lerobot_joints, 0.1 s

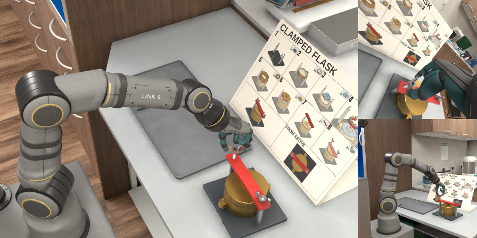R joints 38 3 32 111 -23 32 34, 504 -74 147, 1 1 -100, 91 -42 1, 19, tips 13 17 104, 12 60 105, 5 38 53. Torso joints 529. Base. Camera 27 -698 1038, 32 62 -72, 89 -46 0
{"j1.pos": 38.2, "j2.pos": 3.1, "j3.pos": 31.7, "j4.pos": 111.5, "j5.pos": -23.0, "j6.pos": 31.9, "j7.pos": 34.0, "grip.pos": 24, "thumb_x.pos": 12.7, "thumb_y.pos": 16.9, "thumb_z.pos": 104.2, "index_x.pos": 12.2, "index_y.pos": 60.3, "index_z.pos": 105.3, "middle_x.pos": 5.5, "middle_y.pos": 37.5, "middle_z.pos": 52.8, "t1.pos": 529.5, "forward.pos": 0.0, "left.pos": 0.0, "turn_left.pos": 0.0}

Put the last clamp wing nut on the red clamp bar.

{"j1.pos": 38.0, "j2.pos": 3.3, "j3.pos": 31.6, "j4.pos": 112.3, "j5.pos": -23.8, "j6.pos": 30.8, "j7.pos": 35.0, "grip.pos": 5, "thumb_x.pos": 12.9, "thumb_y.pos": 28.1, "thumb_z.pos": 102.3, "index_x.pos": 13.7, "index_y.pos": 49.8, "index_z.pos": 103.2, "middle_x.pos": 5.5, "middle_y.pos": 37.0, "middle_z.pos": 53.4, "t1.pos": 529.5, "forward.pos": 0.0, "left.pos": 0.0, "turn_left.pos": 0.0}
